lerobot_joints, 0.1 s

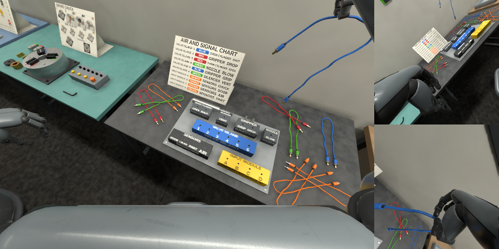R joints 59 66 -26 94 39 -111 39, 607 -440 526, -17 -30 -94, 86 -51 1, 0, tips 17 36 107, 24 53 110, 6 45 64, -14 43 56. L joints 63 140 -86 125 147 -45 -67, 334 472 307, 0 0 -100, -76 65 1, 24, tips 17 -26 124, 25 -67 125, 6 -67 124, -14 -68 121. Torso joints 773. Base. Head 0 57. Camera 120 0 714, 54 0 -84, 0 -100 0
{"right_j1.pos": 58.8, "right_j2.pos": 65.9, "right_j3.pos": -26.0, "right_j4.pos": 93.6, "right_j5.pos": 39.4, "right_j6.pos": -111.4, "right_j7.pos": 38.5, "right_grip.pos": 0, "right_thumb_x.pos": 17.4, "right_thumb_y.pos": 36.4, "right_thumb_z.pos": 107.4, "right_index_x.pos": 24.4, "right_index_y.pos": 52.8, "right_index_z.pos": 110.0, "right_middle_x.pos": 5.6, "right_middle_y.pos": 45.0, "right_middle_z.pos": 63.5, "right_ring_x.pos": -13.6, "right_ring_y.pos": 42.8, "right_ring_z.pos": 56.1, "left_j1.pos": 62.5, "left_j2.pos": 140.0, "left_j3.pos": -85.7, "left_j4.pos": 125.2, "left_j5.pos": 146.9, "left_j6.pos": -45.1, "left_j7.pos": -67.1, "left_grip.pos": 25, "left_thumb_x.pos": 17.2, "left_thumb_y.pos": -26.5, "left_thumb_z.pos": 123.6, "left_index_x.pos": 25.3, "left_index_y.pos": -67.0, "left_index_z.pos": 124.8, "left_middle_x.pos": 5.6, "left_middle_y.pos": -67.2, "left_middle_z.pos": 124.3, "left_ring_x.pos": -14.4, "left_ring_y.pos": -67.8, "left_ring_z.pos": 121.1, "t1.pos": 772.8, "forward.pos": 0.0, "left.pos": 0.0, "turn_left.pos": 0.0, "pan.pos": 0.0, "tilt.pos": 57.3}

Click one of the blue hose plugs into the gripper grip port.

{"right_j1.pos": 58.8, "right_j2.pos": 65.9, "right_j3.pos": -26.0, "right_j4.pos": 93.6, "right_j5.pos": 39.4, "right_j6.pos": -111.4, "right_j7.pos": 38.6, "right_grip.pos": 0, "right_thumb_x.pos": 18.3, "right_thumb_y.pos": 42.8, "right_thumb_z.pos": 104.4, "right_index_x.pos": 23.9, "right_index_y.pos": 45.9, "right_index_z.pos": 105.4, "right_middle_x.pos": 5.6, "right_middle_y.pos": 45.1, "right_middle_z.pos": 63.5, "right_ring_x.pos": -13.4, "right_ring_y.pos": 42.0, "right_ring_z.pos": 56.9, "left_j1.pos": 62.5, "left_j2.pos": 140.0, "left_j3.pos": -85.7, "left_j4.pos": 125.2, "left_j5.pos": 146.9, "left_j6.pos": -45.1, "left_j7.pos": -67.2, "left_grip.pos": 25, "left_thumb_x.pos": 16.7, "left_thumb_y.pos": -25.9, "left_thumb_z.pos": 124.2, "left_index_x.pos": 25.0, "left_index_y.pos": -67.2, "left_index_z.pos": 124.8, "left_middle_x.pos": 5.6, "left_middle_y.pos": -67.2, "left_middle_z.pos": 124.2, "left_ring_x.pos": -14.9, "left_ring_y.pos": -68.3, "left_ring_z.pos": 121.1, "t1.pos": 772.8, "forward.pos": 0.0, "left.pos": 0.0, "turn_left.pos": 0.0, "pan.pos": 0.0, "tilt.pos": 57.2}
